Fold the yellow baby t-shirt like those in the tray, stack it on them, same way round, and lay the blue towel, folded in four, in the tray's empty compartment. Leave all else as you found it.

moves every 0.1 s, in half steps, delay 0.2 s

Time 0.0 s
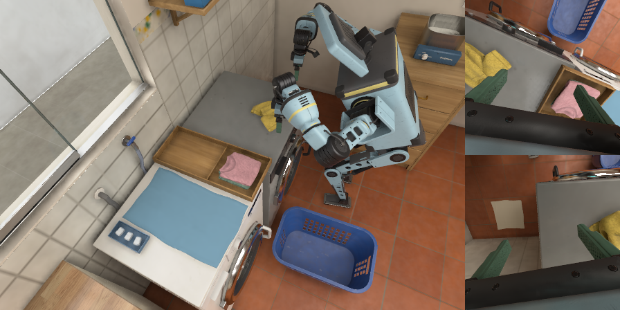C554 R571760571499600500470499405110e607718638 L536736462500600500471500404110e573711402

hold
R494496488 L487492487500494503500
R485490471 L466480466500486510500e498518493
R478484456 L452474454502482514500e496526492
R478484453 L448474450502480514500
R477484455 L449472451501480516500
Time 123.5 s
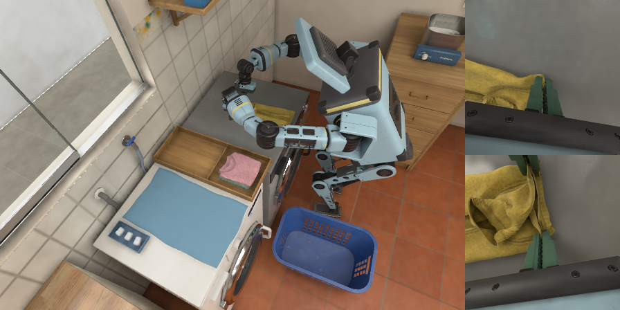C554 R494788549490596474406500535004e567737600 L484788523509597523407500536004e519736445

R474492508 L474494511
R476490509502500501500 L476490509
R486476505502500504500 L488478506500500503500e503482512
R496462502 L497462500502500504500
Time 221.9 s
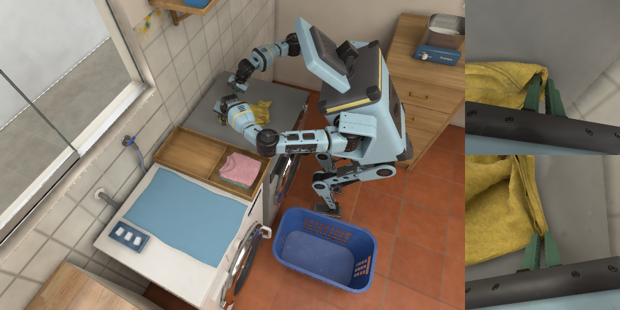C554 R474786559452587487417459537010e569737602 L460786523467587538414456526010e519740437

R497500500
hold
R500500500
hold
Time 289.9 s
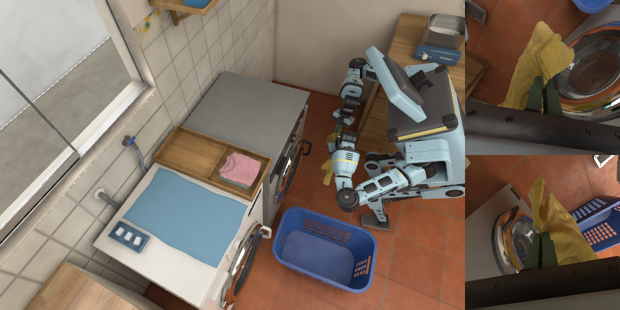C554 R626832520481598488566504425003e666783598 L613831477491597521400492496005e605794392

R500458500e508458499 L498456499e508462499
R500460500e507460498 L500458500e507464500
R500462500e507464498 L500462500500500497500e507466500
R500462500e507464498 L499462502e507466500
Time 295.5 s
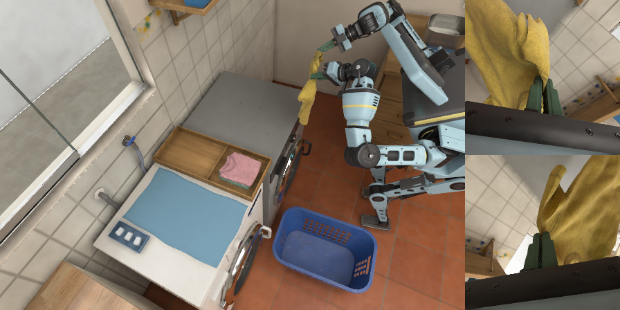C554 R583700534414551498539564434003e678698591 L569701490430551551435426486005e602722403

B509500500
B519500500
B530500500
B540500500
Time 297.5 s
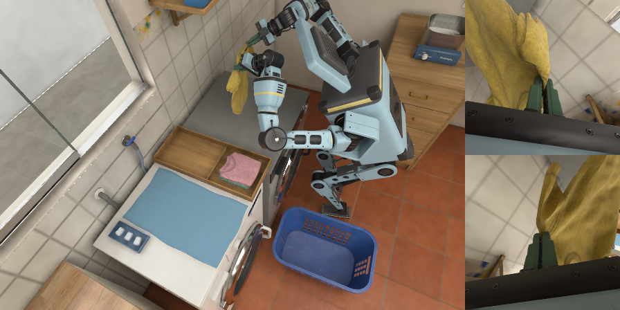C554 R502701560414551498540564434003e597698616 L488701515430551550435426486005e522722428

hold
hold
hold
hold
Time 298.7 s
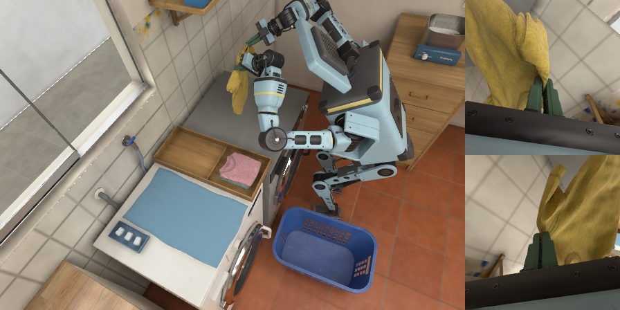C554 R503700559414551498540564434003e598698616 L489701515430551550435426485005e523722428

hold
hold
hold
hold
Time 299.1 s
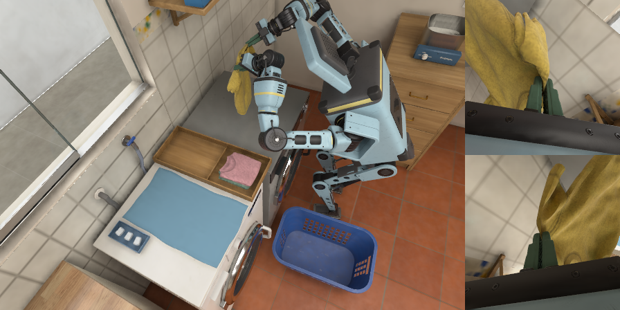C554 R503700559414551498540564434003e598698616 L489701515430551550435426485005e523722428

hold
hold
hold
hold
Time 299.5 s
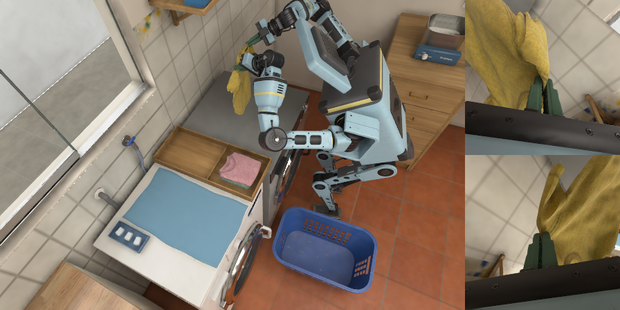C554 R503700559414551498540564434003e598698616 L489701515430551550435426485005e523722428

hold
hold
hold
hold
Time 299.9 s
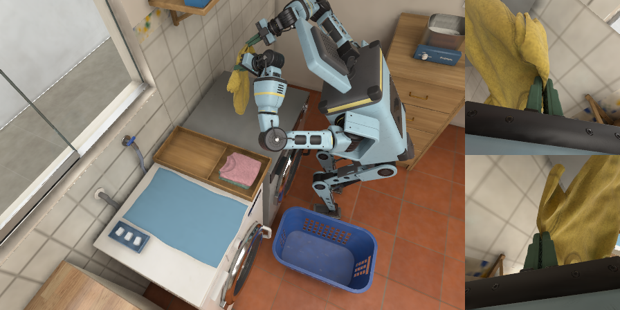C554 R503700559414551498540564434003e598698616 L489701515430551550435426485005e523722428

hold
hold
hold
hold
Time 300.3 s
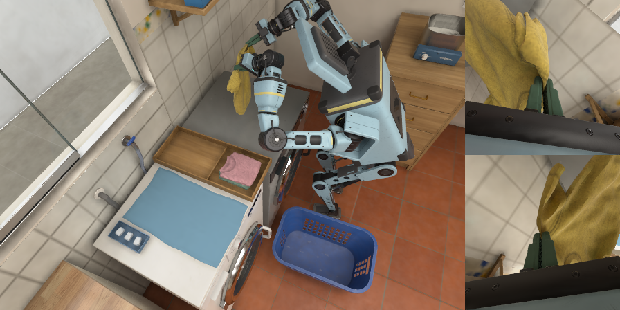C554 R503700559414551498540564434003e598698616 L489701515430551550435426485005e523722428

hold
hold
hold
hold
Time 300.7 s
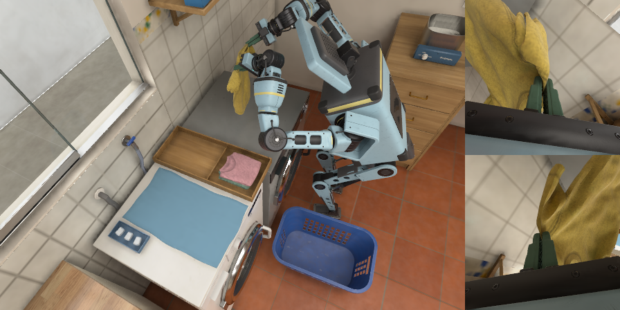C554 R503700559414551498540564434003e598698616 L489701515430551550435426485005e523722428

hold
hold
hold
hold
hold
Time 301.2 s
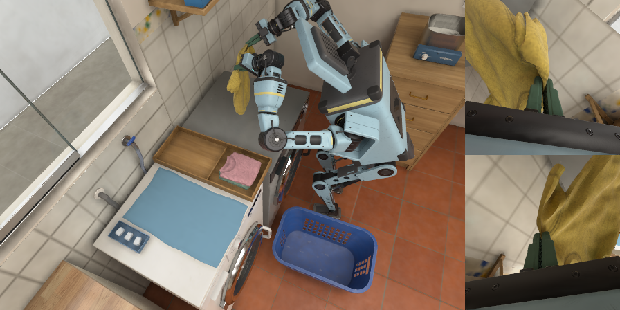C554 R503700559414551498540564434003e598698616 L489701515430551550435426485005e523722428

R475506506496504499500 L475506506
R450512512490508497500 L450510512498498499500
R439516517488510496500 L441514515
R441512518487510497500 L442514513497498498500
R443510515488510499500 L445512513
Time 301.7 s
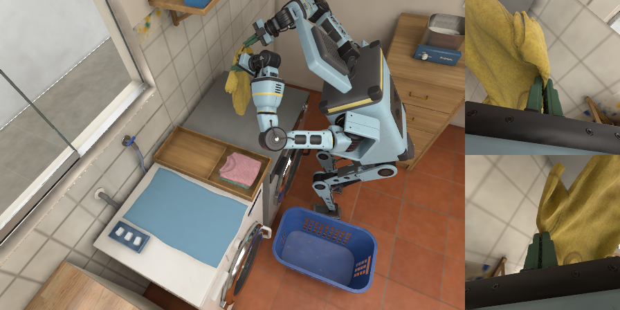C554 R498702561414552498538561431003e595699615 L484702516430552550435426485005e522723429

R445512513488510499500 L445510516498500499500
R443512515488510499500 L442514513498498499500
R442512516487510497500 L442514513498498499500
R442514516488510496500e477492467 L443512515498498499500
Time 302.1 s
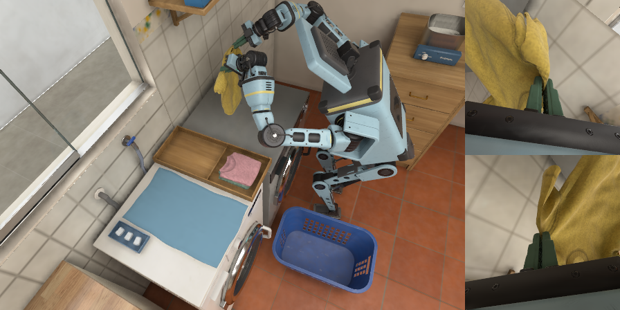C554 R486705564416554500534554423003e588701610 L471705519431554548433427486005e522724434

R449514514490508497500e494466462 L450512512500498497500
R484516505492506497500e509468482 L483518502500498497500
R518522496496504495500e515488507 L518524493498500496500
R533526493498500493500e517496518 L533524490498500493500
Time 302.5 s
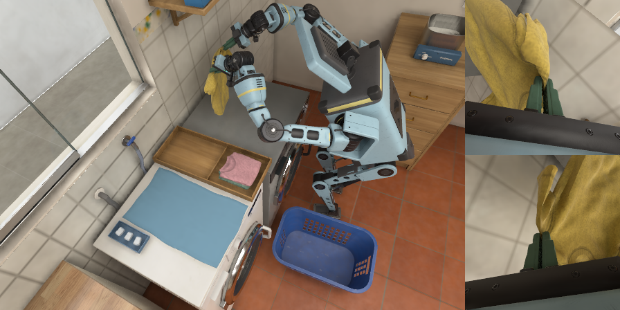C554 R473708567417556500531545416003e583699603 L459708522432556547432428486005e522723441

R534528491498500493500 L533528490498500493500
R534530491496500492500 L531530489498500493500
R536532490497500490500 L534532488497500490500
R540538488499500489500e507516520 L541536489497500490500
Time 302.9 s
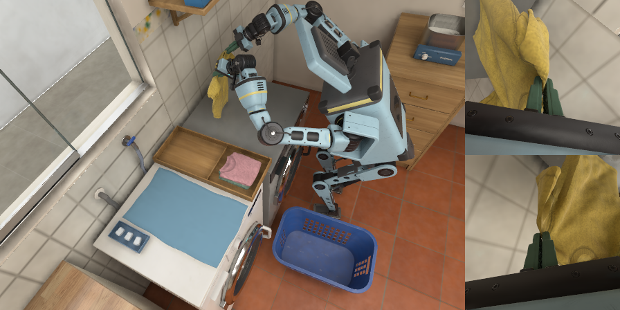C554 R478713566419559500531542415003e586698606 L464713521434559546429431487005e521727437

R545546487501500488500e505522524 L545544487496498489500e498514473
R548548486501500488500 L549548485496498489500
R549548485501498488500 L549548485496498489500
R551548486500498487500 L549550485494500488500
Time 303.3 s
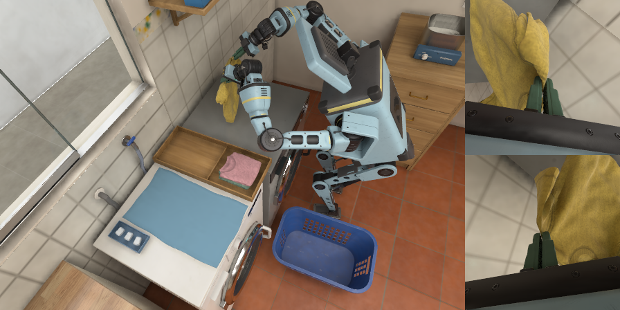C554 R487722563424565499534539414003e588701610 L473722518438565544425435488005e521730433

R551548486500500487500 L549548485494500488500
R548548486501500488500 L549548485494498488500
R547548485501498488500 L547548485494498488500
R547548488501498486500 L545548487494500488500
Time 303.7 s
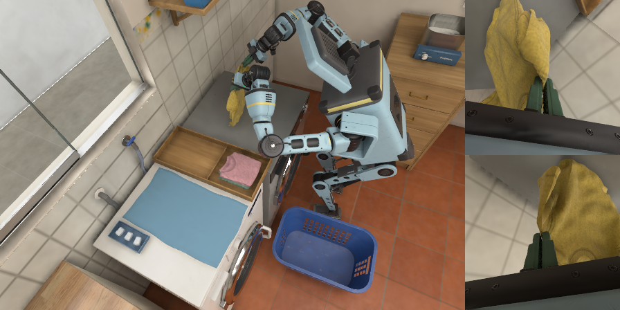C554 R498732560430571499538536415003e591702614 L484732515443571541420441490005e521735428

R544548488499498484500 L543546487494500488500
R543546487498498486500 L543546487493498487500
R543546487500498487500e504504505 L543546487493498487500
R541546489501496486500e503502502 L541546489495500486500
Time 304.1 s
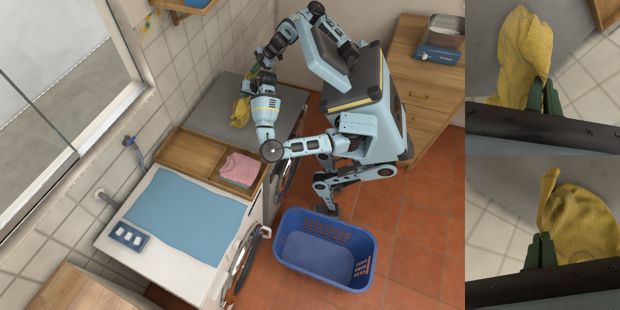C554 R509744557438578498543532416003e592705617 L495744511449578537415449491005e521741425

R541544486501496486500 L540544488495500486500
R543544487501498486500 L541544486494500485500e503512490
R541544489499498484500 L543544487493498487500
R541544489498498486500 L543546487494498488500
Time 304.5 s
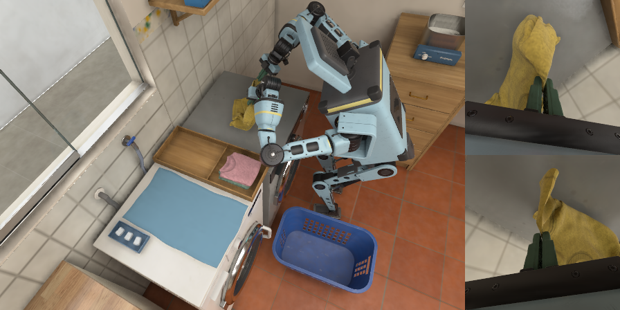C554 R517753554445583497547528417003e593706618 L503753509456583534410456493005e521744423

R543546487500496487500 L541546489495500486500
R543546487498498486500 L543544487495500486500e504504485
R544546488497500485500 L544546486494500485500e503496482
R544546488497500485500 L544546486495500484500e504508488
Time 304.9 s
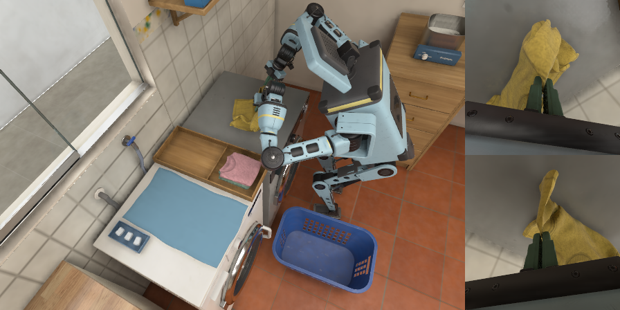C554 R526763551454589496552523417003e592708619 L512763506464589530407465494005e522748421

R545548487495500484500 L544548488497500485500e504522491
R544546486495500484500 L543548487497500485500
R543544487495500486500 L541544486495500486500
R534536491 L534534488497500490500
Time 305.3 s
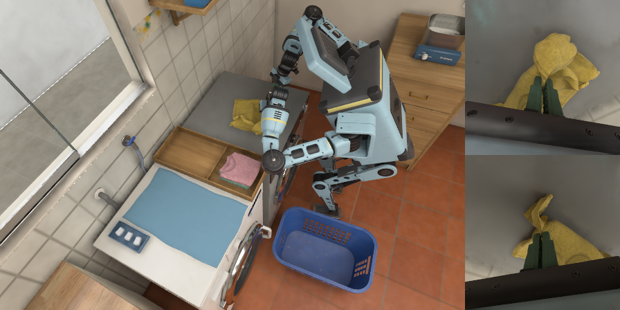C554 R537774548466594493554513417003e591713620 L523774503475593526403476494005e523751418

R525526494500500497500e497504500 L526526492
R523520493e497500498 L523522493
R523520493e497504500 L523520493
R522522494e497506500 L522522494
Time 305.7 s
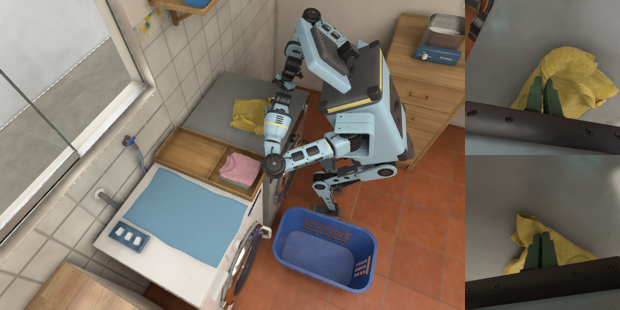C554 R543781546470595491554509417003e590715620 L529781501481595525402481495005e524754416

R519520495 L519520495
R512512497 L512512494
L504502498
hold
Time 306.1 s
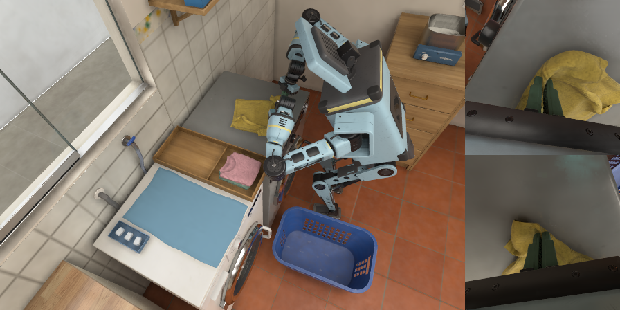C554 R548786545470595491554510417003e589716620 L534786499481595525402481495005e525757415

R500500500
hold
hold
hold
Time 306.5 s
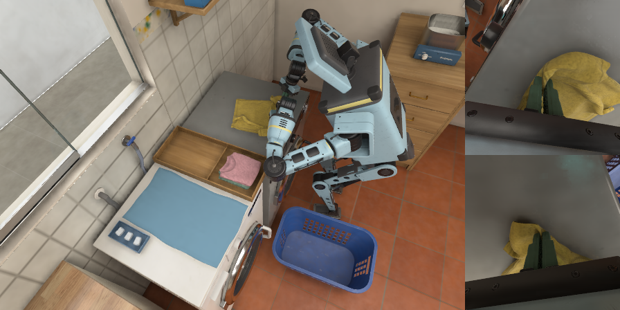C554 R548786544470595491554509417003e589716620 L534786499481595525402481495005e525757415

R501500498500500500510 L501500498
R503500500500500500515 L503500500500500500512
R503500500 L504500498
R503500500500500500509 L504500498500500500518
R504500498 L503500500
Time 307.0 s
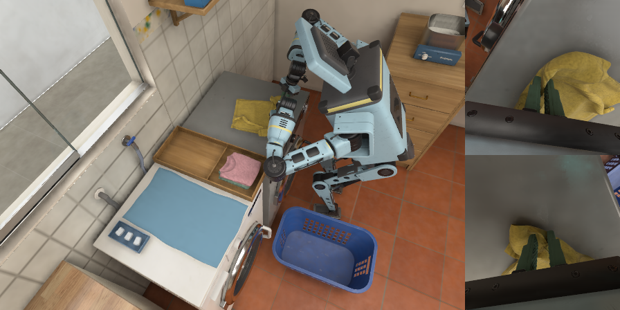C554 R549786544470595491554510417018e589716620 L535786499481595525402481495017e525757415

R506500499498500499500 L504500498498502499500
R510494497496502495500 L508496496498502496500
R514490498497504490500 L513490493497500490500
R517488498496504489500 L516488492496500489500
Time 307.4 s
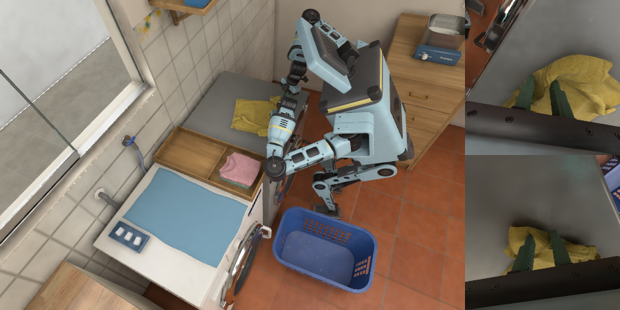C554 R550786544472595490554507416026e590716620 L536786498482595524402483496026e525757415

R516486499496504489504 L513488493496498489504
R506478505497508488500 L504478495496490489500
R495468506499514489505 L492468497496482489503e492468504
R490464507497516490500 L487462497496478489500e492460504
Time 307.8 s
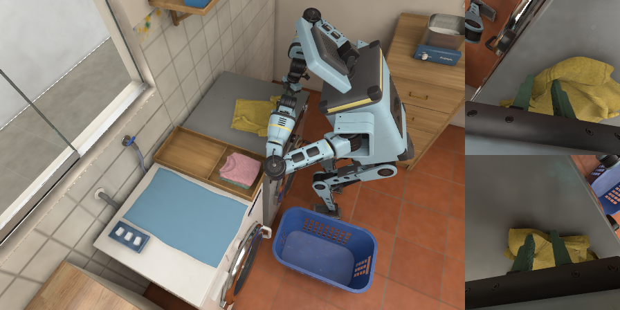C554 R553783544478597489552502414030e591715621 L538783497489597521401490494030e525756415

R490462507497516490503 L487462497499476489500e495460504
R490462510500516490500 L488462499499476489500e496462502
R491464508500516490500 L488464499496476489503e496460502
R487472507500518493500 L483472502496474492500e497466508
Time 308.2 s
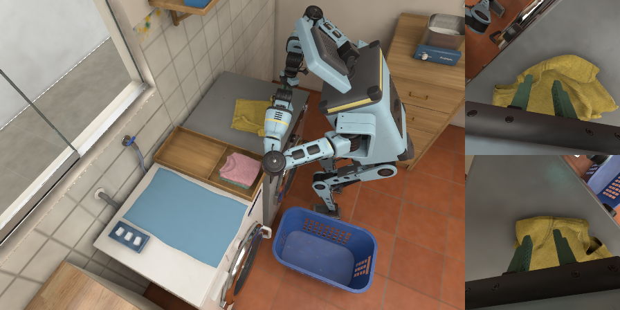C554 R551774546486598489540496408035e592711620 L536774496494598517403499475033e523747416

R483482509502520494500 L480482503496472495500e498470506
R480486510502520494500 L479486501495470496500e498472506
R480488510501522496503 L478486503495468496500e497480510
R481488508502522497500 L479488504495468496500e498474509
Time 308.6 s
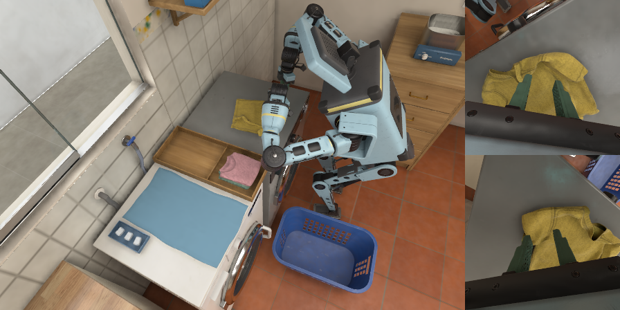C554 R548769548489599491528495404035e592709619 L532769496496599514409502458036e523741417

R481486508504522495500 L480486503495468496504e501462506
R481484508504522495500 L480484503495470496500e500468503
R481486508504522495500 L480486503495470496500
R481486508502522494500 L479488504495468496500
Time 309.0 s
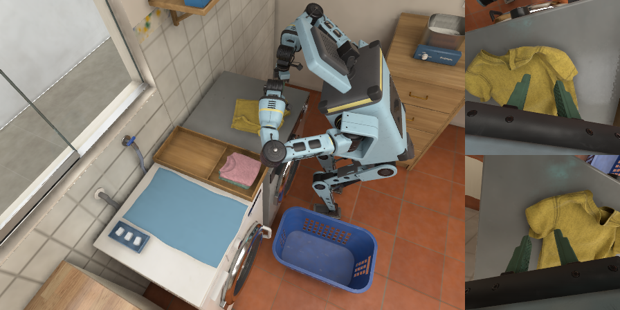C554 R543766550492600495509496400038e590706616 L527766497496600509424503435040e522733419

R481486508501522496504 L479488504497468498500e500480510
R481486508502522497500 L480486503497468498500e501474506
R481486508504522495500 L480484503495470496503e499480512
R483486509504522495500 L480486503495470496500e503474510
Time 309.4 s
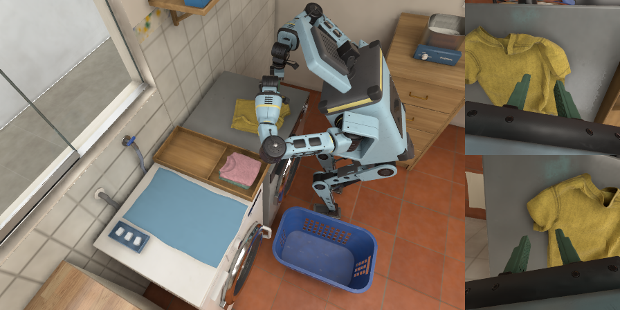C554 R539763552495600497492497400042e589705614 L523763498497600505442502419040e522729422

R481486508501520496500 L480486503495468496500e505464506
R482486507501520496500 L480486503495468496500e504472508
R484486508502520497500 L482486504497472498500
R489492504502512497500 L489492501498482499500
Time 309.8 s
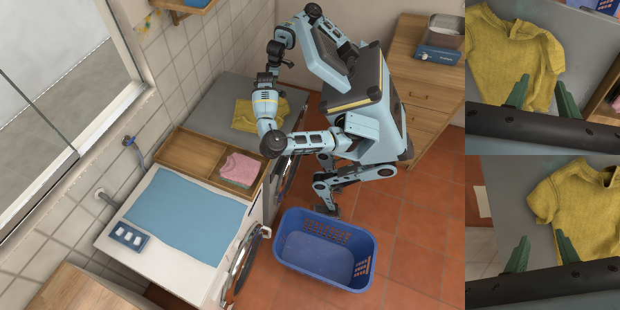C554 R536760553498600499478498402042e588704612 L519760499499600501460501408043e523724423

R496498502501504498500
hold
hold
R472512501499498504500 L476514502502500501500
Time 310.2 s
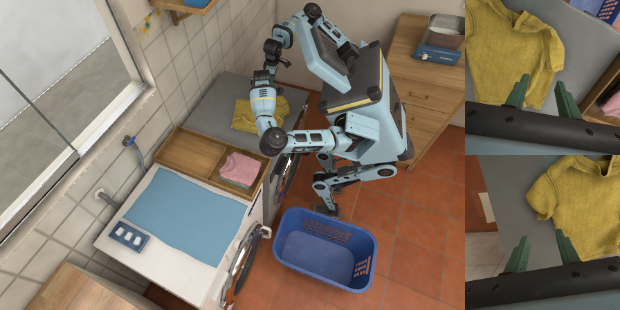C554 R534758554500600500470500404042e587703610 L517758499500600500470500404043e523722425

R442526503498498506500 L452526504505500504500
R430532507498498506500 L441532505506500505500
R431530505498496509500 L442530506505500506500
R434528505500496510500 L445528506505500506500
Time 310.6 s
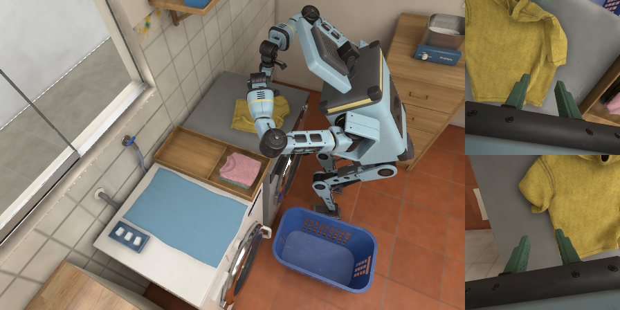C554 R524763555497600499471498404042e582706608 L509763500498600503470502404043e522725425

R432528506498496509500 L445528506505500506500
R431530505498498509500 L444530505505500506500e499510502
R431530505500498507500 L444530505506500505500
R431528505498496509500 L444526505508500506500
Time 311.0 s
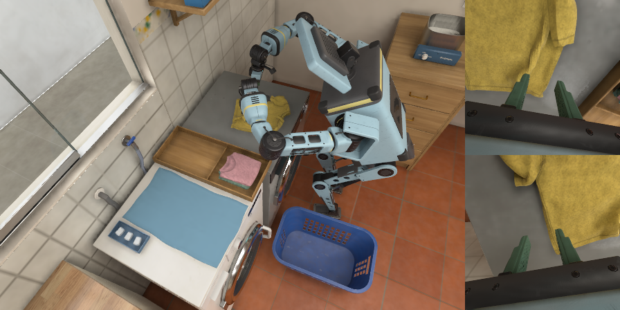C554 R509769556491600498474496404042e576712604 L497769501494600506470504405043e522729425

R434528505498496509500 L446530504505500506500
R434528505498496509500 L445528506505500506500
R436526504498498509500 L448526506505500506500
R459516504 L468516503
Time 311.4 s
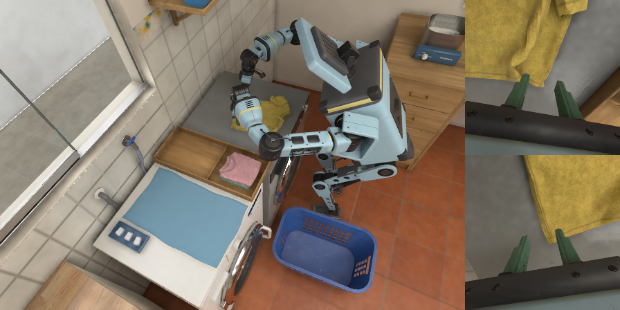C554 R496775557486599497476493403042e571717599 L486775502491599510470507405043e521732426

R487504500500500503500 L490506500
R500498500 L500500500502500501500
hold
R500502500 L500502500
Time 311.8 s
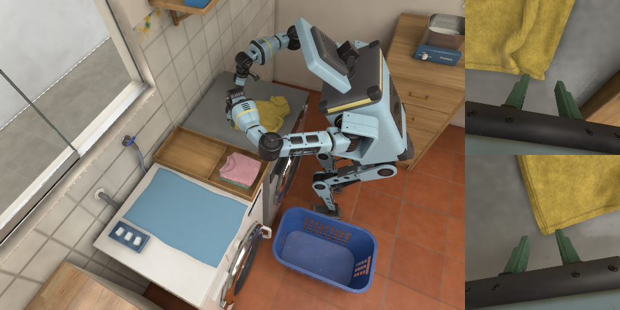C554 R489777558483599496477492403042e567721594 L480777503488599513470509405043e521734428

R494514501e498502496 L496512502
R490524503e493510492 L493524502
R489530501e493514492 L492530504
R487530500 L491530506
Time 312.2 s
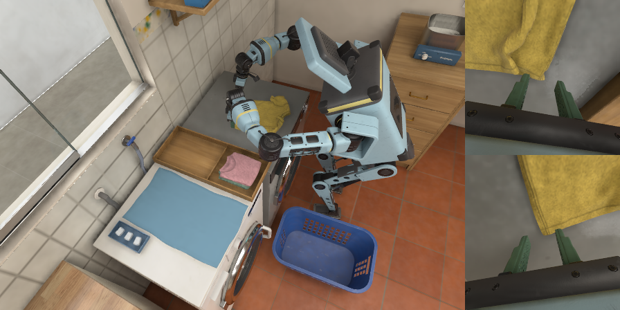C554 R489779558483599496477492403042e567721594 L480779503488598513470509405043e521735428

R490530500 L491530506
R490530500 L493528502
R493520502 L494520501
R497510500 L497512500
